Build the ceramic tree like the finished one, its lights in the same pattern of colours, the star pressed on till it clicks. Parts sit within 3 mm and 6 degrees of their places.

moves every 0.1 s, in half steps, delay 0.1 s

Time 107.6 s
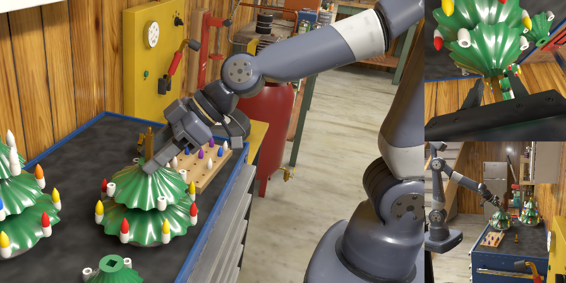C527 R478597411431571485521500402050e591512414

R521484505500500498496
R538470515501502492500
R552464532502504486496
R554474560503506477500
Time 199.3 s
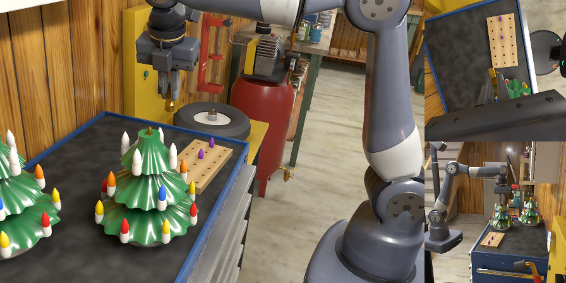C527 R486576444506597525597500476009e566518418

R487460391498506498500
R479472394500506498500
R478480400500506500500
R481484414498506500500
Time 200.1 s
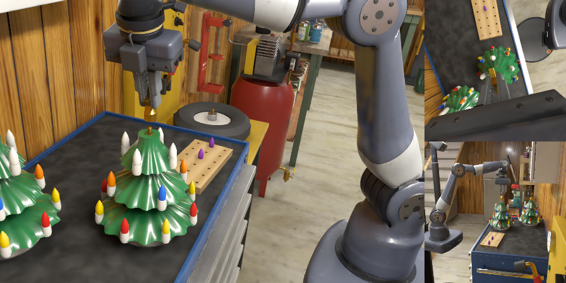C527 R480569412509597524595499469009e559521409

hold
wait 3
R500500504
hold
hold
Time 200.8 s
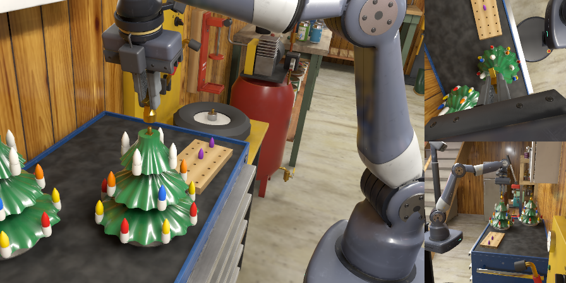C527 R480569412509597524595499469009e558522408

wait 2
R504504503498500502500
R504508503498498502500
R504510503498498502500
R502510502
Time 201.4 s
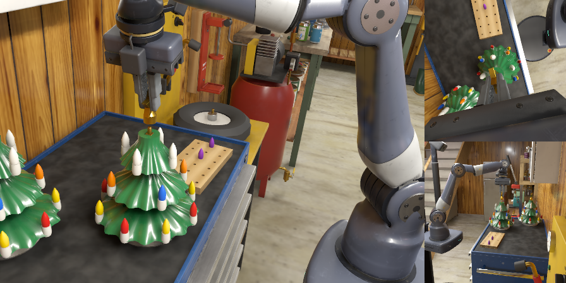C527 R480570412507597523595500469009e560521409

R502510502
R502510502
R502510502
R502510502
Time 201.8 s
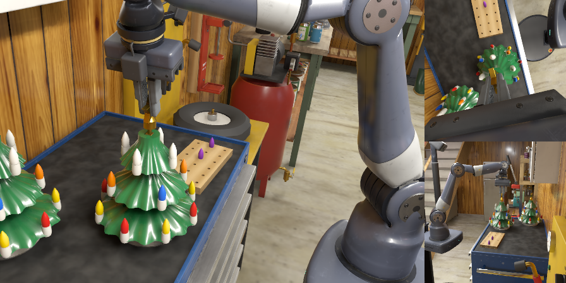C527 R480573412507597523595500470009e560521409

R502510502
R502510502
R502510502
R502512502
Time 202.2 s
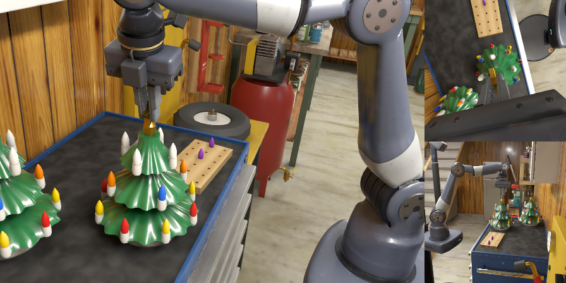C527 R480575412507597523595500470009e560521409

R502514502
hold
hold
R502506504
R502496504
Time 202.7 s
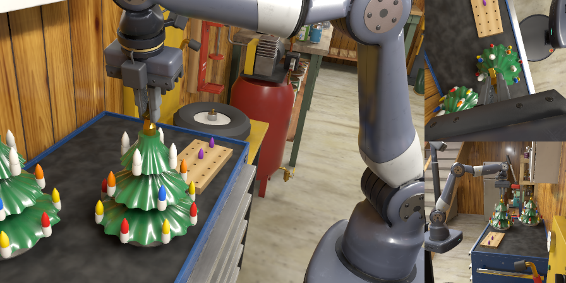C527 R480575412507597523595500470009e560521409

R502494504
hold
hold
R502498502
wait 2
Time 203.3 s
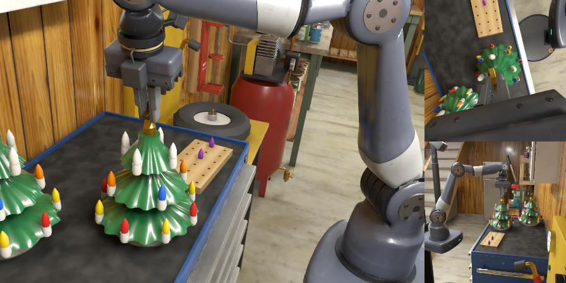C527 R480575412507597523595500470009e560521409

hold
R502498502500500500500
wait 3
R502498502500500500533
hold
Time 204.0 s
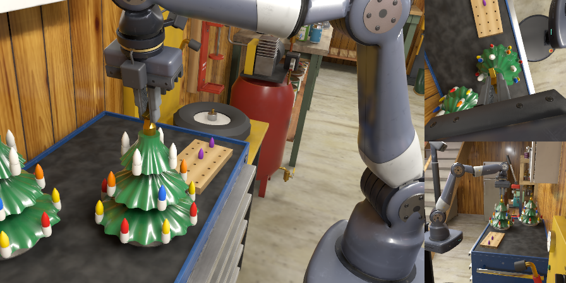C527 R480575412507597523595500470009e560521409

hold
hold
hold
hold
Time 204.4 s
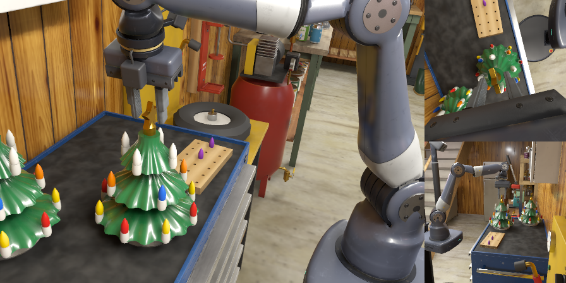C527 R480575412507597524595500470041e560521409

hold
hold
R502486500498500502500
R502470498
R501456494
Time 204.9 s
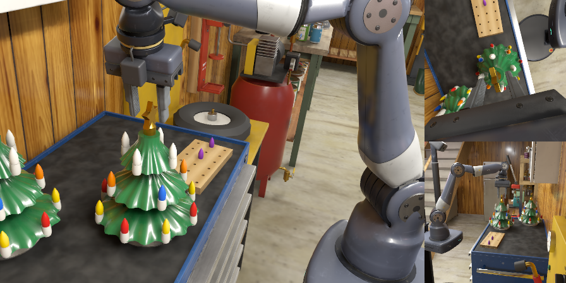C527 R480572411506597523595501470042e560521409

R503448494500500500503
R515452510
R534464532500500500507
R557472555
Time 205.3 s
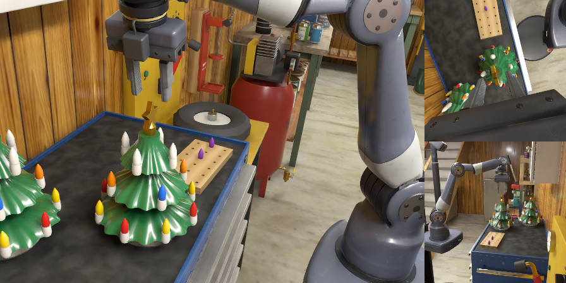C527 R482563412506597523595501470042e560521409

R574480561500500500513
R585482538
R585484502500500500505
R575486473
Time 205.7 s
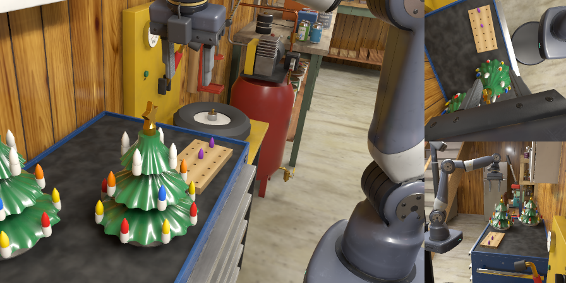C527 R498559421506597523595501470059e575515412

R563490458
R546492464
R530494478
R513498492
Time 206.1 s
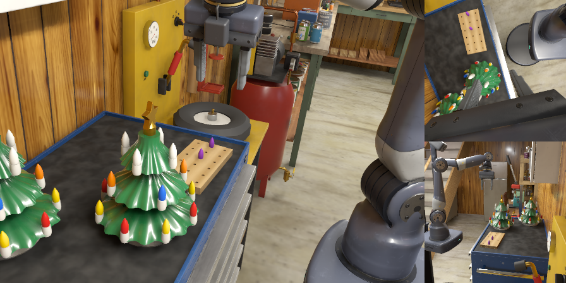C527 R510557413506597523595501470059e589512412

hold
hold
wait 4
R500498500
hold
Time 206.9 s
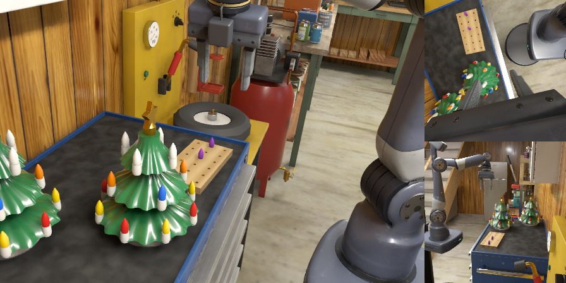C527 R510557413506597523595501470059e589512412

hold
R502500502
hold
hold
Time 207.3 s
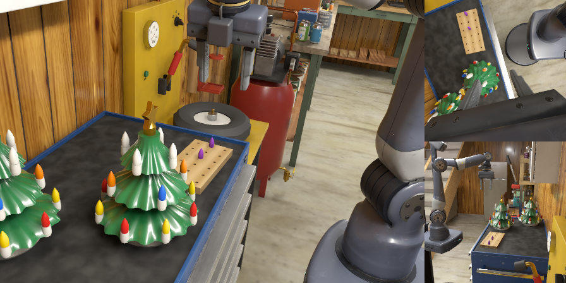C527 R510557413506597523595501470059e589512412

hold
hold
hold
hold
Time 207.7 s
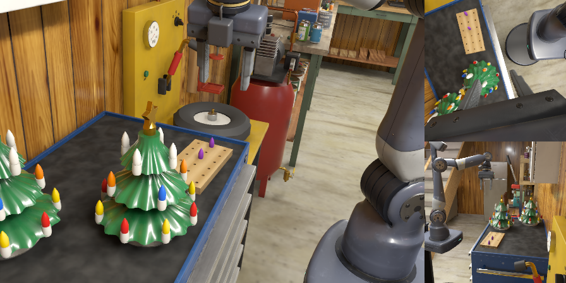C527 R510557413506597523595501470059e589512412

done
